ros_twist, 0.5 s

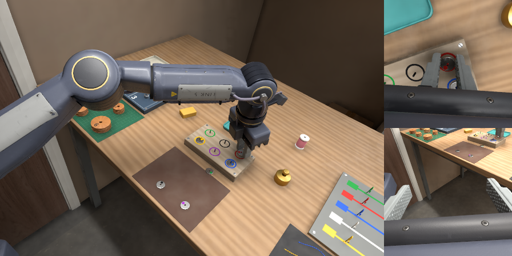R 463 -26 147, -20 94 -26, 98 22 2, 110. L 619 525 45, 15 9 -98, 50 -87 -1, 21. Camera 471 54 536, 0 73 -69, 99 11 12

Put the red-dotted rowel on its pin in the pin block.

right_twist: {linear: {x: 0.000, y: 0.000, z: 0.000}, angular: {x: 0.00, y: 0.00, z: 0.00}}
right_gripper: {position: 0.110}
left_twist: {linear: {x: -0.001, y: 0.000, z: -0.010}, angular: {x: -0.02, y: -0.01, z: 0.00}}
left_gripper: {position: 0.033}
